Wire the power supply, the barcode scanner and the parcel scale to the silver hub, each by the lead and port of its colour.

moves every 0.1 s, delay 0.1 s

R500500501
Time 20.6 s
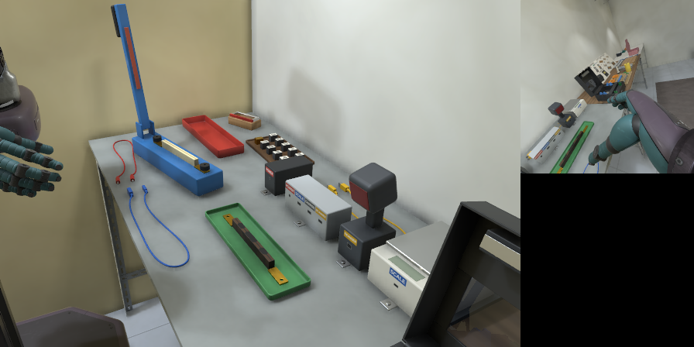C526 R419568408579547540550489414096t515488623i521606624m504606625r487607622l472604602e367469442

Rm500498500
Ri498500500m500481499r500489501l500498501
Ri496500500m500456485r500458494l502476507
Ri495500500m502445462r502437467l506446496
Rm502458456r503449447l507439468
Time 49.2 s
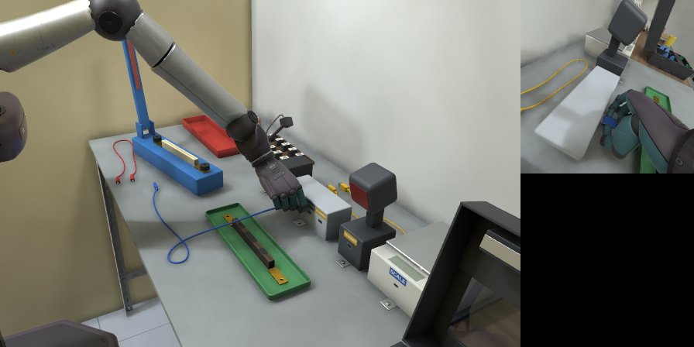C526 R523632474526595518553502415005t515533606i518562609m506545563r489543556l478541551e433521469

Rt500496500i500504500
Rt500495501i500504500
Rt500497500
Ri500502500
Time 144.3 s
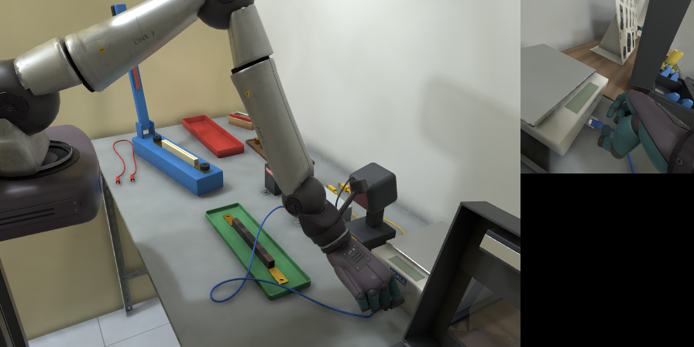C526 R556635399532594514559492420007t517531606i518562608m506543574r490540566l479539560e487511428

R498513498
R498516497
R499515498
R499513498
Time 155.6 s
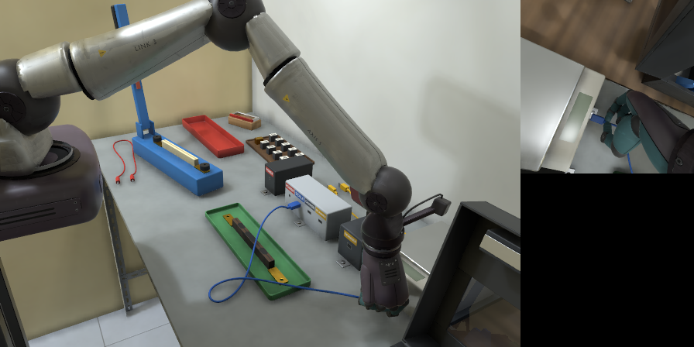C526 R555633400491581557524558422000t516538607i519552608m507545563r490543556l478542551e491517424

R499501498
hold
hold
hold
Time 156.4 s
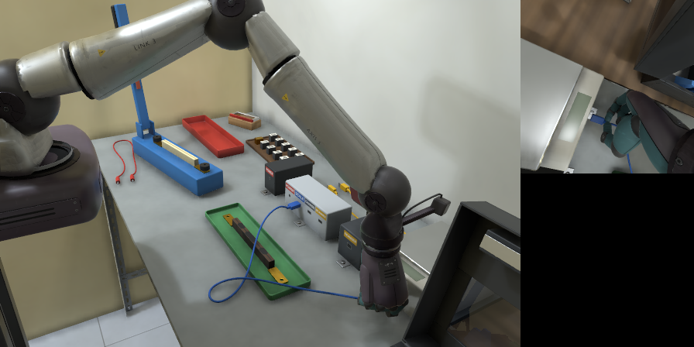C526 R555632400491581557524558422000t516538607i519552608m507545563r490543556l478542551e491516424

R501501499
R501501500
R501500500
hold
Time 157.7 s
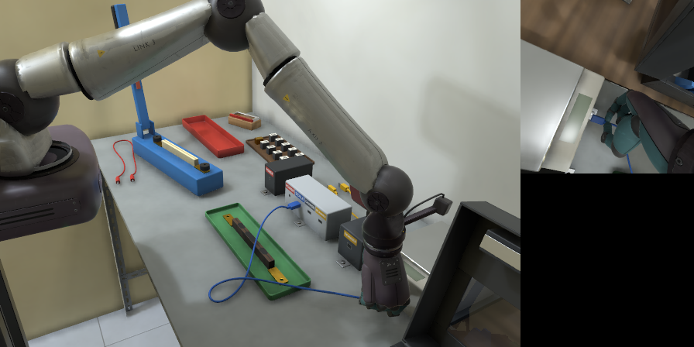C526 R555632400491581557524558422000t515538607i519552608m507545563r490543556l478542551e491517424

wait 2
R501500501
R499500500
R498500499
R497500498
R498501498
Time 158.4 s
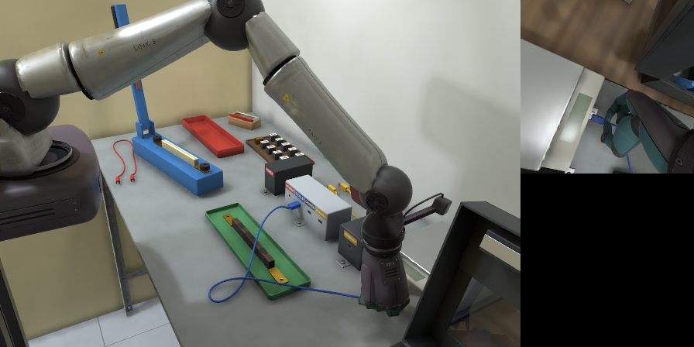C526 R555632400491581557524558422000t516538607i519552608m507545563r490543556l478542551e491517424

R498503498
hold
hold
hold
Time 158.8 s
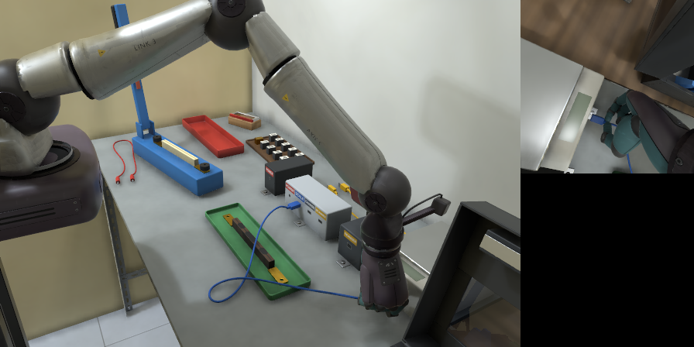C526 R555633400491581557524558422000t516538607i519552608m507545563r490543556l478542551e491517424

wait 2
R499501498
hold
R500502498
hold
R501501499
hold
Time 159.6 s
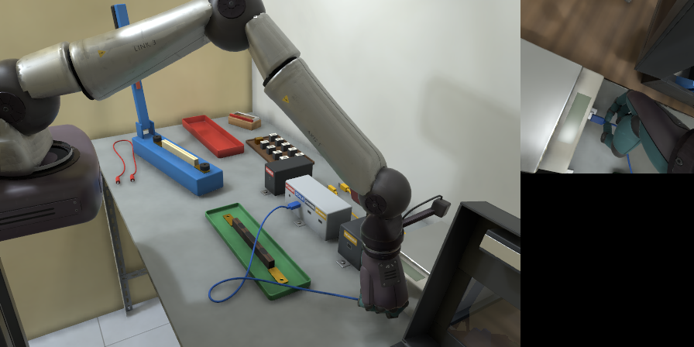C526 R555633400491581557524558422000t516538607i519552608m507545563r490543556l478542551e491517423

R501500500
R501500500
R502500500
R502500500
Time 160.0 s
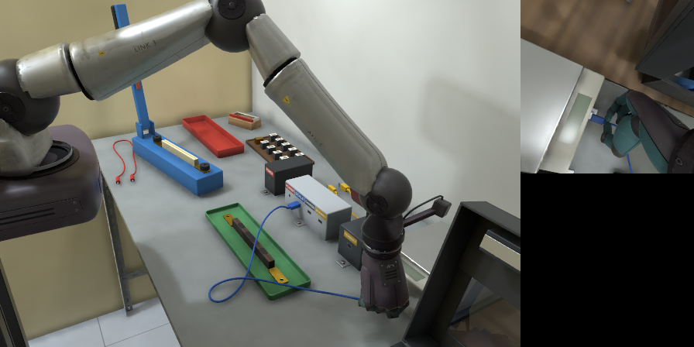C526 R555633400491581557524558422000t516538607i519552608m507545563r490543556l478542551e491517423

R502500501
R503500501
hold
hold
hold
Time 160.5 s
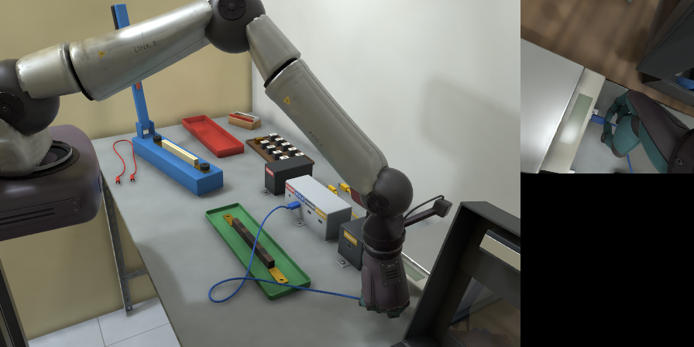C526 R555633400491581557524558422000t516538607i519552608m507545563r490543556l478542551e491518423

hold
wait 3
R502499500500499501500
R503498501499499502500
R503498501499498502500
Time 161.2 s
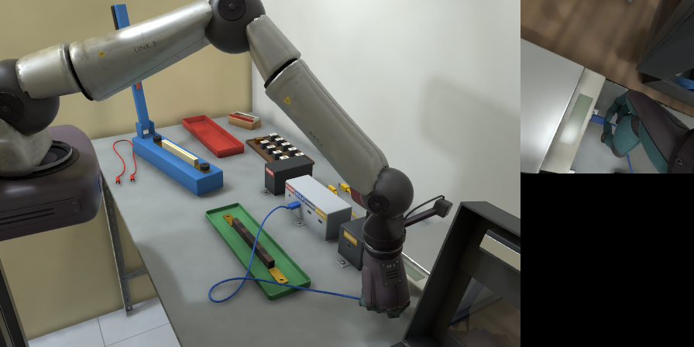C526 R556633400490582557524558422000t515538607i519552608m507545563r490543556l478542551e491518424

R504498501498498503500
R504498501499498503500
R505498502499498503500
R505498503
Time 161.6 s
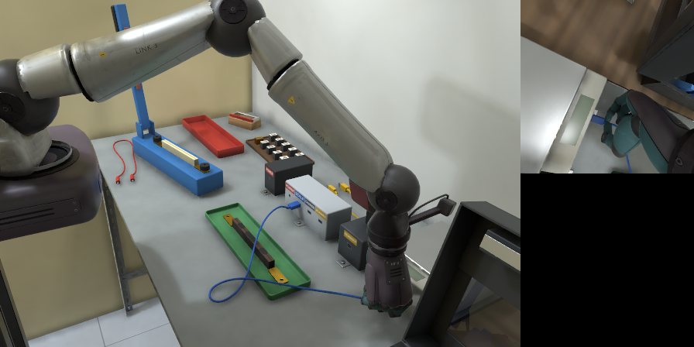C526 R556633400486582555523557421000t515538607i519552608m507545563r490543556l478542551e492520424

R505498503
R505498504
hold
R505499503500499499500
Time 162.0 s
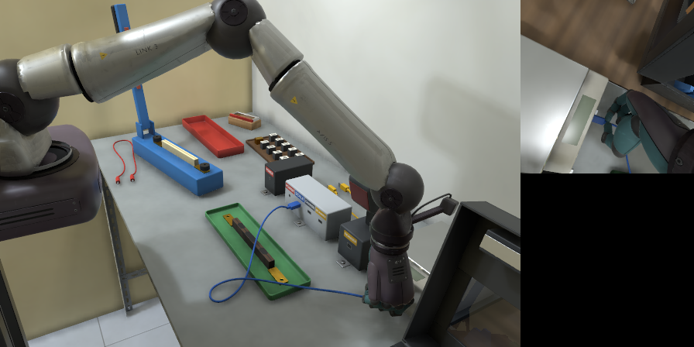C526 R556632400485582555523557421000t515538607i519552608m507545563r490543556l478542551e492520425

R505499503
hold
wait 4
R505499504
R506499505
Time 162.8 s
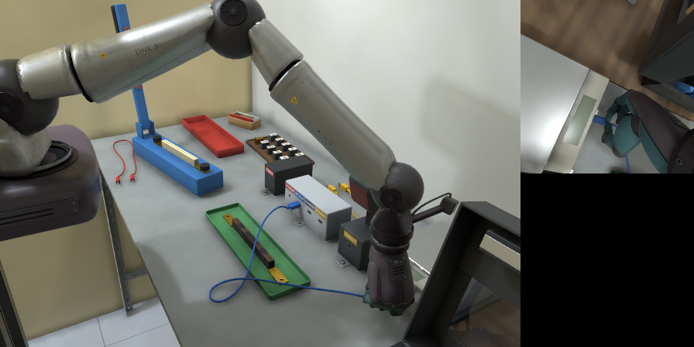C526 R556632400485582555523557421000t514538607i519552608m507545563r490543556l478542551e492520425

R507499505
R507499506
R508498506
R507498506
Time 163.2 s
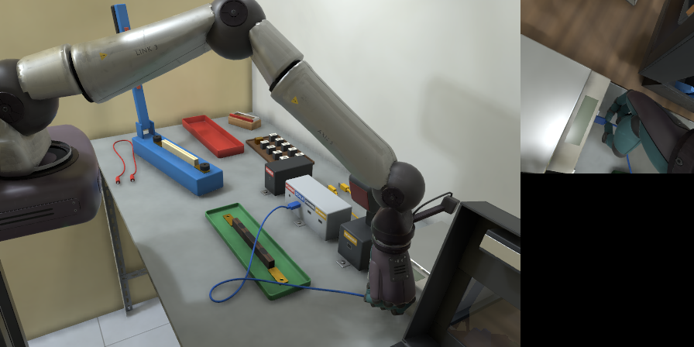C526 R557632401485582555523557421000t514538606i519553608m507545563r490543556l478542551e492521425

R507498506
R508498507
hold
hold
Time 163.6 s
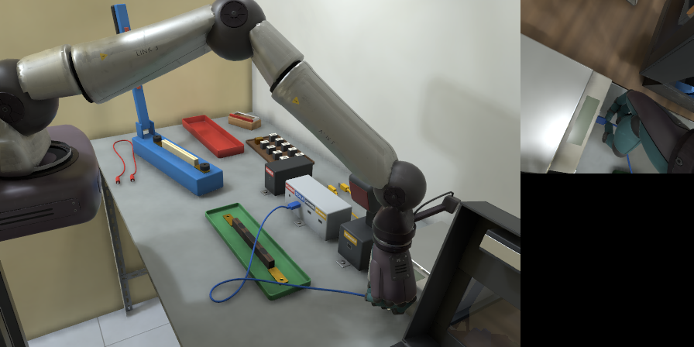C526 R557632401485582555523557421000t513539606i519553608m507545563r490543556l478542551e492521425

hold
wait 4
R505499504t506514491
R503500502i503485490
R501501500t506513492
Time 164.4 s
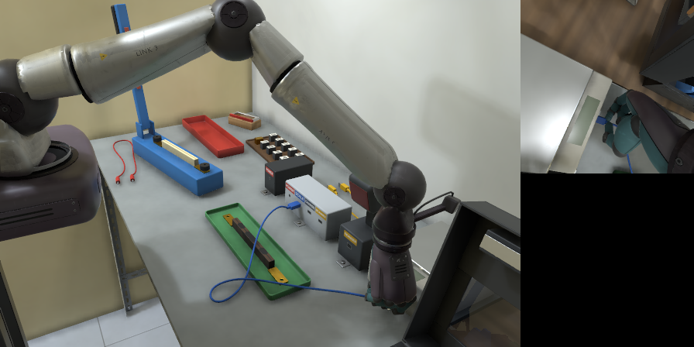C526 R557632401485582555523557421000t513539606i519553608m507545563r490543556l478542551e492521425

R499501499i503486491
R498501499
R497501498t505513492
hold
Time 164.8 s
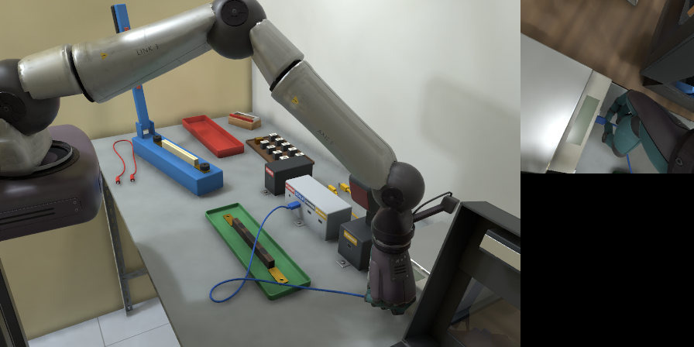C526 R557632401485582555524557421000t514538607i519553608m507545563r490543556l478542551e492520425

hold
Rt504509495i502490494m500500499r500500499
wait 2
Rt504511494i502489494
Rt504512493i502488493
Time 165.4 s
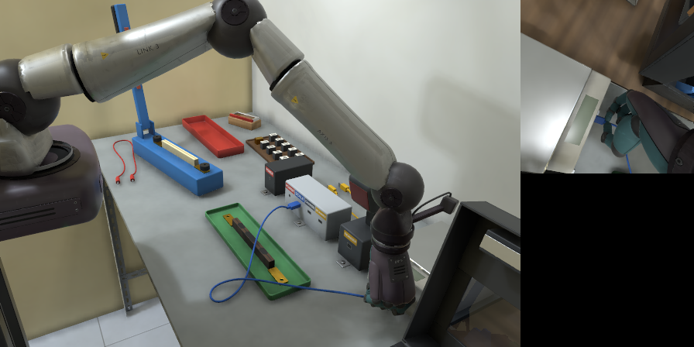C526 R557632401485582555524557421000t515538607i519552608m507545562r490543556l478542551e492520425

Rt503513492i502487492
hold
hold
Rt503512493i501490493m500500501r500500501l501499501
Rt502504496i500498496m500499505r500498503l500500502
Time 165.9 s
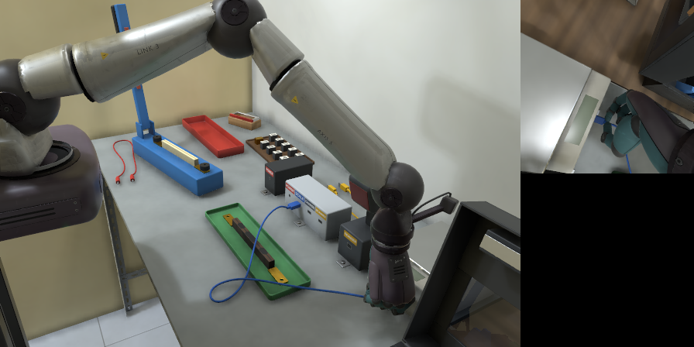C526 R557632401485582555524557421000t516538607i520552608m507545562r490543556l478542551e492520425

Rt502496499i499507499m500498510r500497505l501497505
R499500499500500500500t502493501i498511500m500500508r500498509l501498504
Rt501492502i498511501m500500506r500499507
Rt500495500i498506500m500500504l500500502
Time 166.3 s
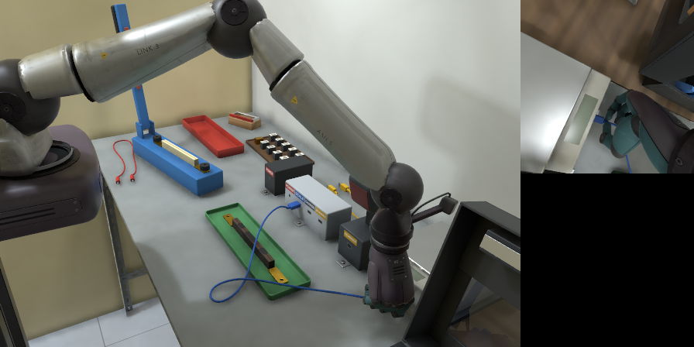C526 R556632401485582555524557421004t518533607i519560608m507544571r490540563l478540555e492520425

Rt500499499i499501500r500500502
Rl500500502
hold
R499499499l501500502
R499495498
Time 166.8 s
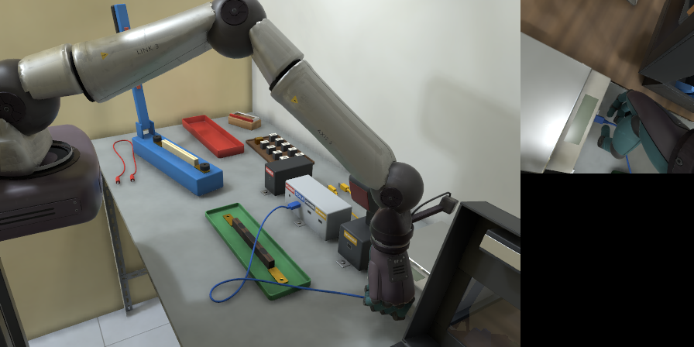C526 R556632401485582555524557421008t518531606i518563608m507543574r490540566l478540558e492520425

R498489498
R495481497
R491473496500498499500
R484466495499495496500e486470512
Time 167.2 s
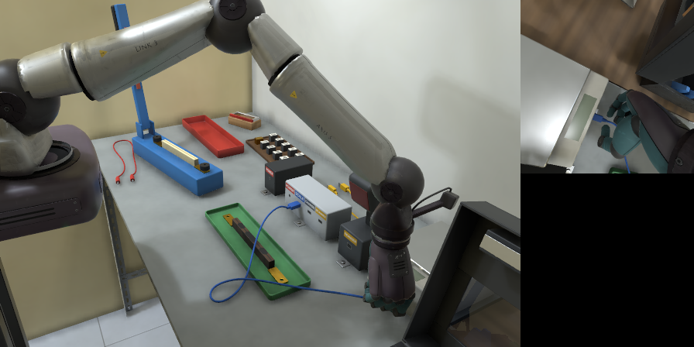C526 R556628401485582555524557421008t518531606i518563608m507543574r490540566l479540559e490515425

R477461495499491493500e479459513
R468460497498485489500
R461462499498480485500
R456464501497476482500
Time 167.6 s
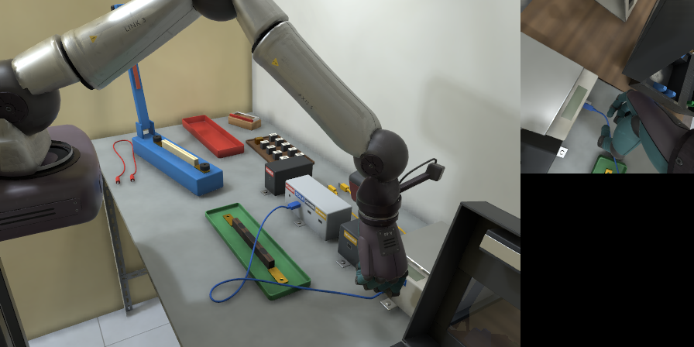C526 R547614400487585551541551425008t518531606i518563608m507543574r490540566l479540559e481498426

R453466502497475481500
R452470507496478481500
R452476514496485481500
R452484523497495483500
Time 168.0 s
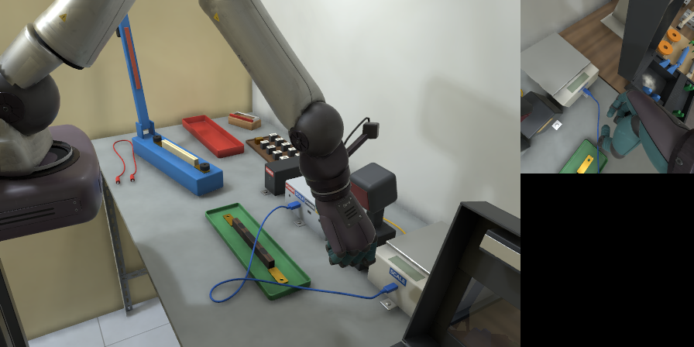C526 R533604401493589546567538436008t518531606i518563608m507543574r490540566l479540559e465477413

R452492531498505486500
R452498539499514488500e474485469
R452503548500521489500e490494492
R452505555501525489500e505501517
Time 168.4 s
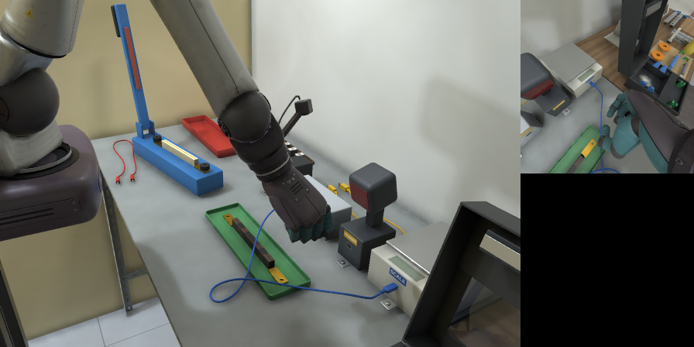C526 R519601412510590543567525431008t518531606i518563608m507543574r490540566l479540559e453469399

R451507558501528488500e517508533
R450507557502529488500e525515545
R450508556502530488500
R451507556502530489500
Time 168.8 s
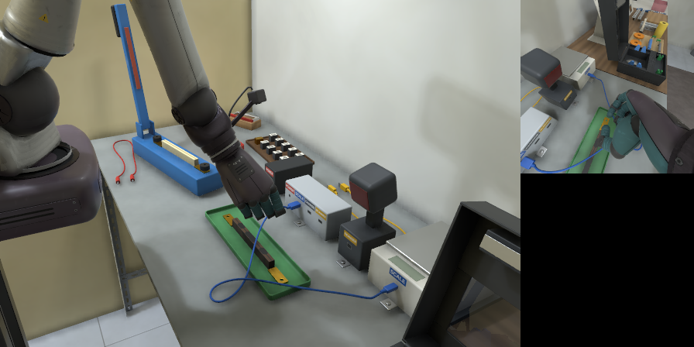C526 R502603434538585536542518411008t518531606i518563608m507543574r490540566l479540559e458472410

R451508556501530489500
R451508557501530489500
R451508558501530489500
R451508559502530489500
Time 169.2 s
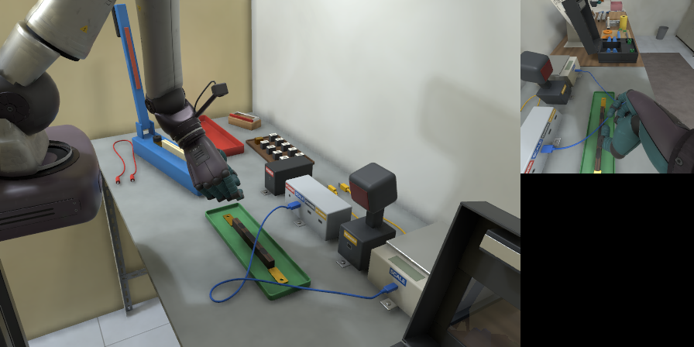C526 R489605450556580522515516403008t518531606i518563608m507543574r490540566l479540559e465482434

R451508559502530489500
R452508559502529489500
R452508558501529490500e491548565
R453509556501528492500
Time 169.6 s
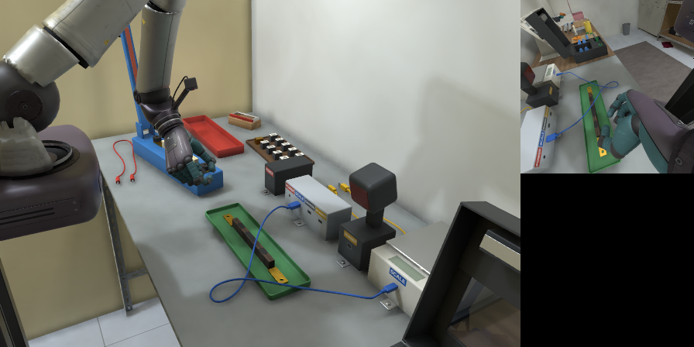C526 R471607471571570499480518404008t518531606i518563608m507543574r490540566l479540559e463495456

R455510553502526495500
R457512549503524500500
R458513545505521504500
R459514541506519508500
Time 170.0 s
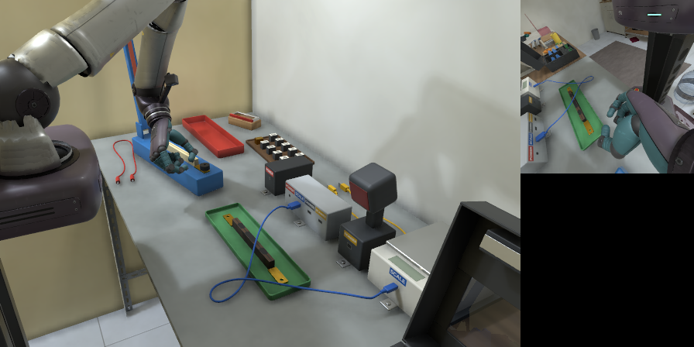C526 R458610486571568481457521412008t518531606i518563608m507543574r490540566l479540559e459507469

R461515539506517511500e501538519
R461516538506517512500e503541517
R462516537507517513500
R461516537507517512500
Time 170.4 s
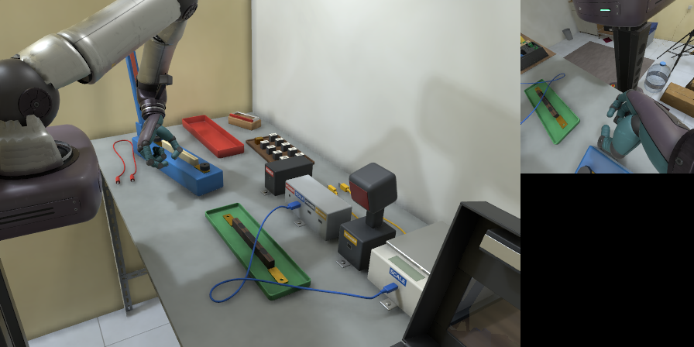C526 R444615499558577472437520425008t518531606i518563608m507543574r490540566l479540559e460517474

R461516537507517512500
R461516537507517512500
R462516536507517513500
R462516536507516513500
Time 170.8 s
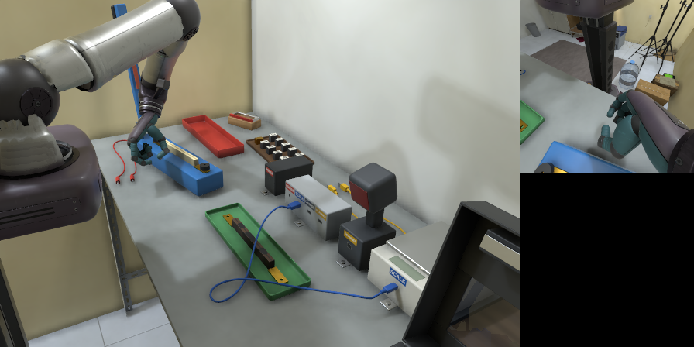C526 R430621512540586468421515440008t518531606i518563608m507543574r490540566l479540559e458526478

R461516536507516513500e491543514
R463516535507516512500e494549511
R466514531506515511500e494548509
R473512524505512509500
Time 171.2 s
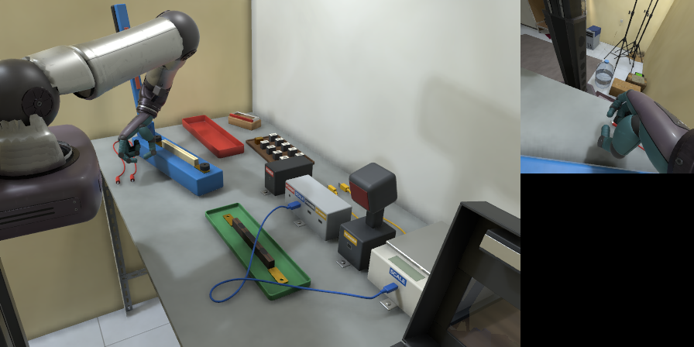C526 R416627526519593469409505459008t518531606i518563608m507543574r490540566l479540559e458538481

R483507514503508505500
hold
hold
hold
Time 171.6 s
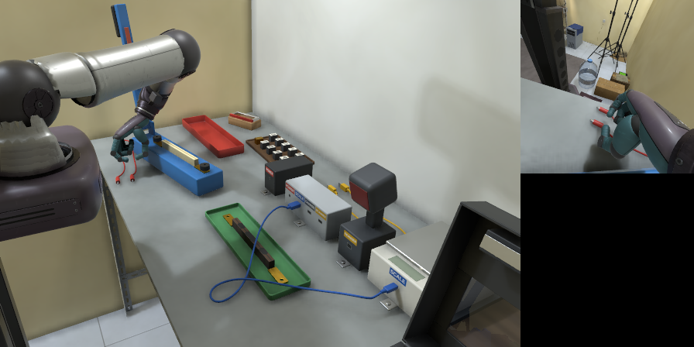C526 R411629530513594470406502465008t518531606i518563608m507543574r490540566l479540559e457542481

hold
R496501501501501501500
R493503504502502502500
R493503504
R496502502501502501500
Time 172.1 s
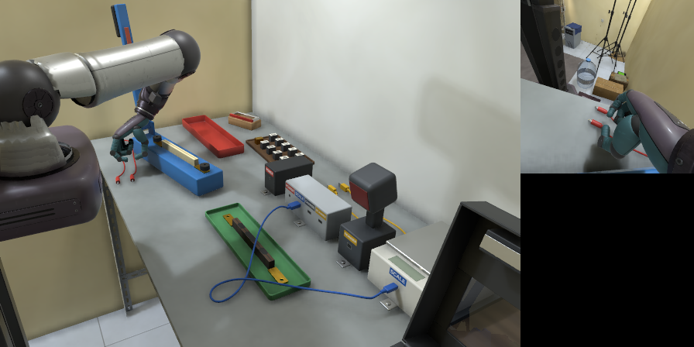C526 R410629531511595471406501467008t518531606i518563608m507543574r490540566l479540559e457543482

hold
R499500498
hold
hold
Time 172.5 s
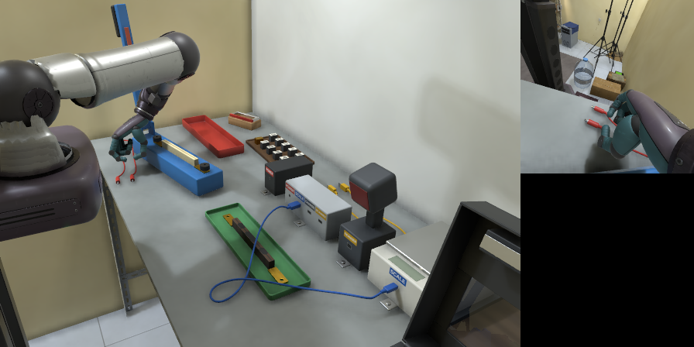C526 R409629532510595471405501468008t518531606i518563608m507543575r490540566l479540559e457543482

hold
Rm499495502
Rm499499507
Rm499504511
Rm499505511
Rm499506511
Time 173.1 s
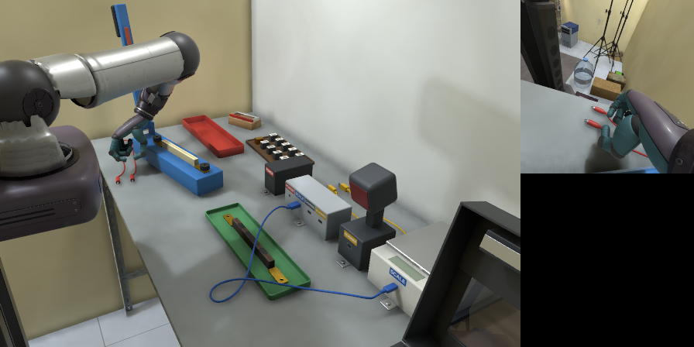C526 R409629532510595471405501468008t518531606i518563608m506544585r490540566l479540559e457543482

Rm499507511
Rm500508511
Rm499509510
Rm499509509
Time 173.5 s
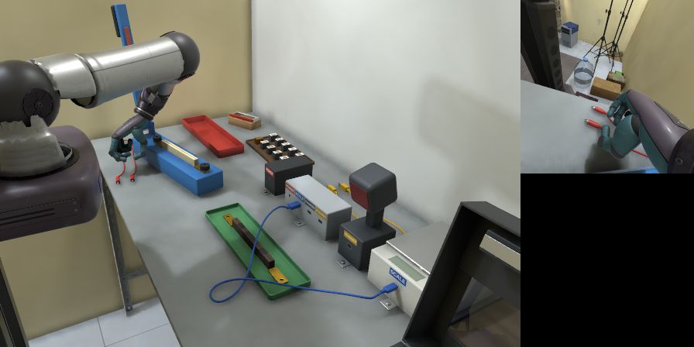C526 R409629532510595471405501468012t518531606i518563608m505552598r490540566l479540559e457543482

Rm500507508
Rm500506507
Rm500504506
Rm500503506
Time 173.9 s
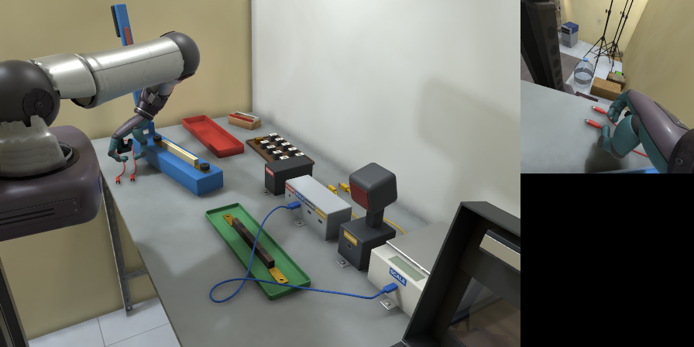C526 R409629532510595471405501468016t518531606i518564608m504560608r490540566l479540559e457543482

Rm500503505
R501500493501500499500m500503505
R504501485502500496500m500504505
R507505478502500493500m500504505
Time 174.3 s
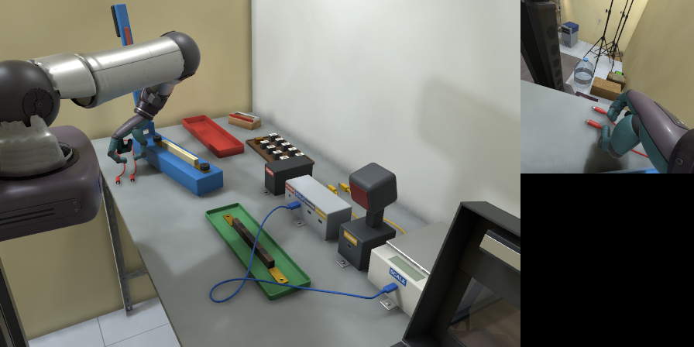C526 R410630530512595472405502468018t518531606i518563608m504564615r490540566l479540559e458542481

R507509477503500492500m500504505
R506514482502500494500m500504505
R505517490m500504504
R508514497m500504504
